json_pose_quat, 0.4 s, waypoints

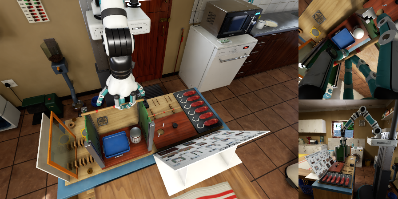R 583 -52 315, 0 -4 -100, 100 0 0, 8, tips 0 -12 147, 89 -29 145, 7 10 146, -7 10 146, -89 -29 145. Base. Camera 940 -98 757, -60 25 -76, 35 94 4
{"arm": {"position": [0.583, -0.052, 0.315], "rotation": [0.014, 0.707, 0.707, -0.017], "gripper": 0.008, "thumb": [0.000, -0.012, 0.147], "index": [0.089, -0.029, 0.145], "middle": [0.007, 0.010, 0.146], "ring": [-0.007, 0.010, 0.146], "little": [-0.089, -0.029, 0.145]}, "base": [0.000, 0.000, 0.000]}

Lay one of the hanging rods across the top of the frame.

{"arm": {"position": [0.583, -0.052, 0.304], "rotation": [0.008, 0.707, 0.707, -0.009], "gripper": 0.000, "thumb": [0.000, -0.003, 0.142], "middle": [0.004, 0.003, 0.143], "ring": [-0.004, 0.003, 0.143], "little": [-0.090, -0.029, 0.145]}}
